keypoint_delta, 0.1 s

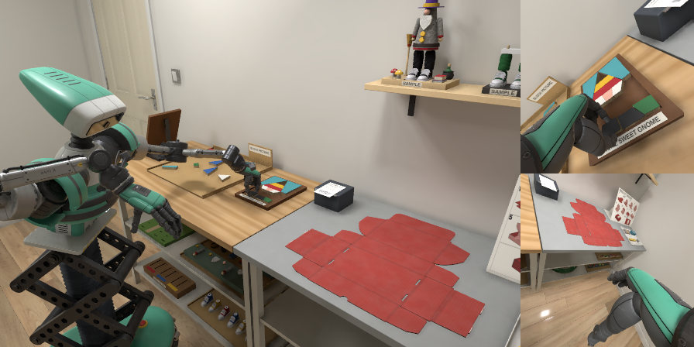R -286 499 826, 0 100 0, 100 0 -8, 96, tips 15 -12 123, 21 106 124, 4 106 125, -13 107 122, -28 104 102. L -56 694 1429, -3 100 0, -69 -2 -73, 12, tips 15 -28 124, 16 -65 125, 7 -45 62, -10 -43 56, -22 -41 51. Base. Camera 725, -1 39 92, 100 3 0

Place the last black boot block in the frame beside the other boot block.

L501501498508500508492499491t501491498i501509498m500501501r500501500l500500500 B500500500
